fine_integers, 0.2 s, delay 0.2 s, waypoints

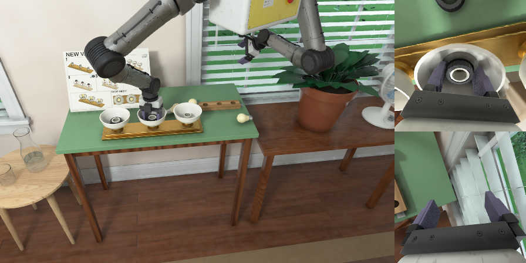R 268 -258 230, 72 19 -67, 64 -56 53, 94. L 249 323 78, 0 0 -100, -79 -62 0, 57. Base. Camera -715 850 874, 60 -50 -63, -63 -78 2
26785,-25751,22994,23331,13416,11562,9400,24923,32321,7791,28243,-13745,40,5677,0,0,0

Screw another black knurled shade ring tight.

26789,-25763,22996,23330,13417,11561,9400,24980,32385,7769,30790,-6243,38,5677,29,51,2
